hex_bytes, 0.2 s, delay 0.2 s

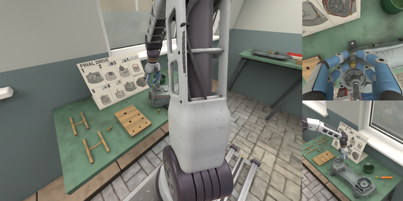R 9 366 618, -1 100 4, 91 -1 42, 18, tips 18 -17 146, 18 17 147, -18 17 147, -18 -17 146. Base. Head -39 40. Camera 490, 0 64 77, 100 0 0

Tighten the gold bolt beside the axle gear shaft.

7FC7F27FA80D7F0790EF28008338008007DA8008007DA800800830801800800800800800
